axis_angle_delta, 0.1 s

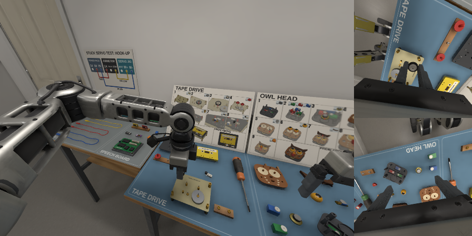R 384 -281 132, 0 0 -100, 0 100 0, 110. L 378 97 82, 0 0 -100, 99 12 0, 25. Base. Camera 126 28 435, 83 27 -49, 31 -95 0

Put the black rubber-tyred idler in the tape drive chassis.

right position: 0.0 0.0 0.0
left position: -2.7 -2.6 -0.8; rotation: 0.00 0.00 -1.00 14.3; gripper: 0.1
base: 0.0 0.0 0.0
